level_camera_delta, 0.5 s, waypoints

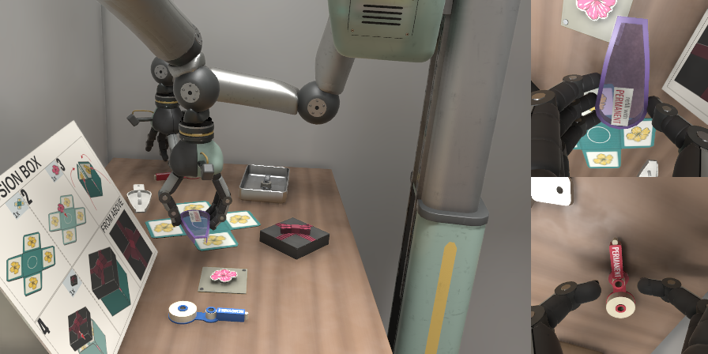R -216 464 1304, 0 100 0, -44 0 90, 34, tips 0 -27 129, 23 103 129, 0 25 131, -23 103 129. L -101 424 915, 1 100 0, -97 1 -25, 48, tips 0 36 144, 23 -26 146, 0 -30 146, -23 -25 146. Base. Camera 504, 2 35 94, 100 -6 0

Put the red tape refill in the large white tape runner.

R504520501500502500491t500505500i500500500m500495499r500500500 L500500500500500500485t500474492i500515495m500514497r500514496 B500500500
